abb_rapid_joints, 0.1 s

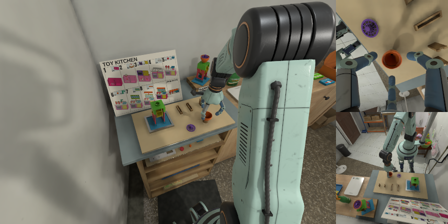R joints 38 20 104 9 48 29, 367 -289 87, 2 0 -100, 31 -95 0, 75, tips 0 -46 147, 39 23 146, -40 23 147. Torso joints 235. Camera 42 167 634, 58 -38 -72, -55 -84 0
MoveAbsJ [37.8,20.4,103.9,8.8,47.9,28.8], vmax, fine, tool0;
g_MoveTo 75.2;
Set_thumb [0.0,-45.7,147.0];
Set_index [39.4,23.0,146.5];
Set_middle [-39.5,22.8,146.6];
Set_torso [235.5];

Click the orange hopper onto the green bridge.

MoveAbsJ [37.5,21.8,104.8,9.1,45.5,28.7], vmax, fine, tool0;
g_MoveTo 74.9;
Set_thumb [0.0,-45.4,147.0];
Set_index [39.5,23.0,146.4];
Set_middle [-39.3,22.5,146.6];
